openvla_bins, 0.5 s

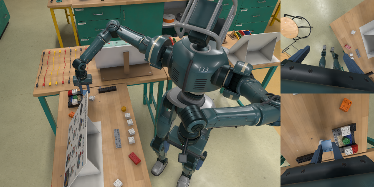R -354 -14 1377, -1 72 69, -99 11 -13, 31. L 146 222 744, -1 72 69, -84 -39 39, 110. Base. Camera 1044, 1 -72 -69

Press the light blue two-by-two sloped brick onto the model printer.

106 113 123 127 180 177 1 128 128 128 128 128 128 255 128 128 128
